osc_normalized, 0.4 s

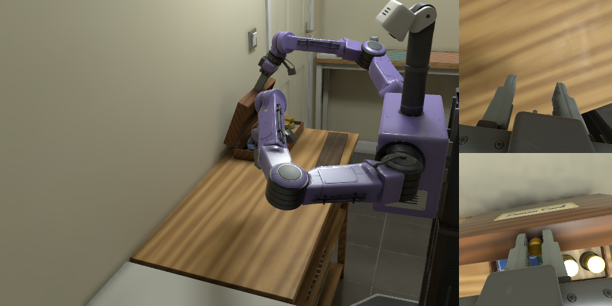R 620 -396 1060, 51 -2 -86, -4 -100 0, 20. L 465 72 971, 13 -10 -99, -61 -80 0, 49. Base. Camera 104 1284 1642, 33 -83 -45, -94 -34 -7

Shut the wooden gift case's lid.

[-0.226, 0.012, -0.092, 0.000, 0.000, 0.000, 0.71, 0.000, 0.000, 0.000, 0.000, 0.000, 0.000, -0.04, 0.000, 0.000, 0.000]
